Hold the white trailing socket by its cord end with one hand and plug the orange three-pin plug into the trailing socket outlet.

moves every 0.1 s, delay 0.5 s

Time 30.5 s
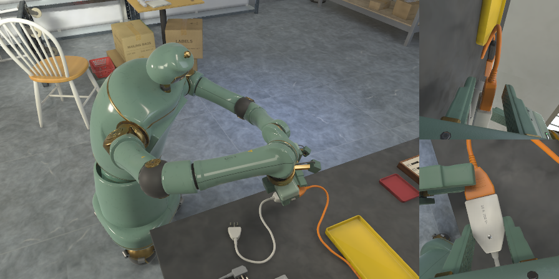C540 R553672392521594526532518407037e471635378 L568670399521520404507402481036e538679519

R499516499492500497500 L497490525501501500500
R499516500493500497500 L498493518
R499513500495500498500 L499495510
R499511500497500499500
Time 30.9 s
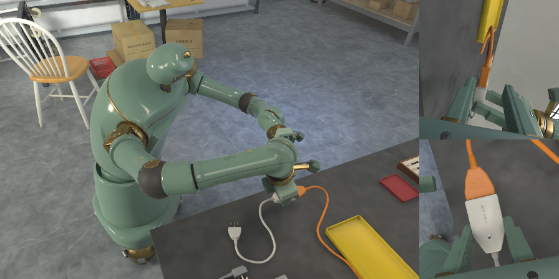C540 R553673392523595523532515406037e470636377 L566666414521520404507402481036e544682533

R500508500498500500500
R499506500
hold
hold
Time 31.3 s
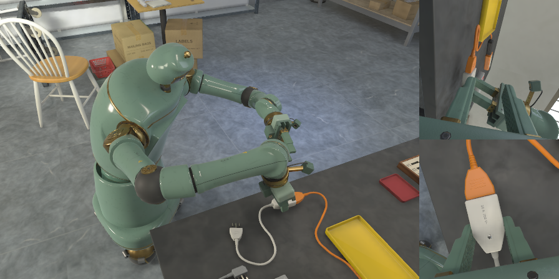C540 R553680391526596512532503405037e468638375 L565663425521520404507402481036e546681543

hold
hold
R500499500500500500516
hold
